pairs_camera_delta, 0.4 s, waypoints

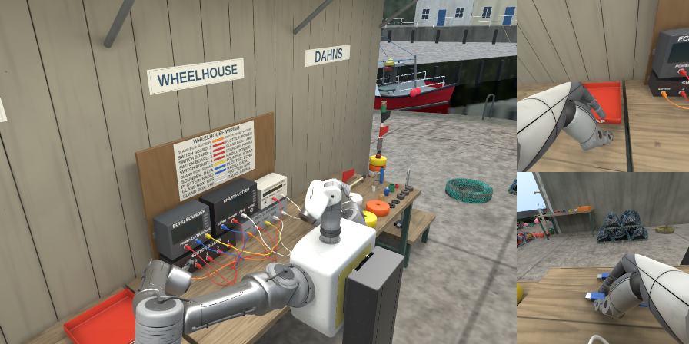R 455 366 2097, 52 54 66, 62 29 -73, 5, tips 16 35 134, 17 63 135, 7 47 80, -11 43 71. L -321 457 1313, 15 68 72, 96 8 -27, 16, tips 15 -28 134, 16 -74 135, 7 -47 80, -11 -44 71. Base. Camera 1168, -3 -92 -38

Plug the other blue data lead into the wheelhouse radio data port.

R: position x=+1 y=-15 z=-7 rotation rx=-0.3 ry=+0.0 rz=-0.1 grip=-5 thumb thumb_x=+3 thumb_y=+32 thumb_z=-13 index index_x=+5 index_y=-30 index_z=-14 middle middle_x=+0 middle_y=+0 middle_z=-6 ring ring_x=+0 ring_y=+0 ring_z=-5 | L: position x=+1 y=-1 z=+1 rotation rx=+0.0 ry=+0.0 rz=+0.0 grip=-1 thumb thumb_x=+0 thumb_y=+0 thumb_z=+0 index index_x=+0 index_y=+0 index_z=+0 middle middle_x=+0 middle_y=+0 middle_z=+0 ring ring_x=+0 ring_y=+0 ring_z=-1 | base forward=+0 left=+0 turn_left=+0.0
